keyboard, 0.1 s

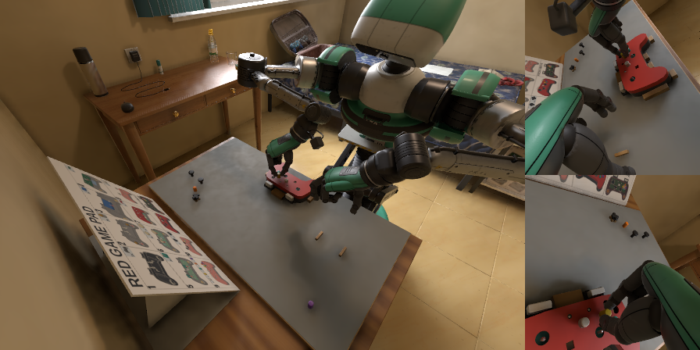R 42 497 565, 0 100 0, -100 0 -2, 1, tips 15 34 124, 16 56 126, 6 45 63, -10 43 56, -22 41 51. L 176 448 395, 0 100 0, 83 0 -55, 78, tips 15 0 124, 24 -93 125, 6 -94 125, -10 -40 66, -21 -39 60. Base. Camera 564, -1 67 74, 100 2 0

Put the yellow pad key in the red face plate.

R> x1
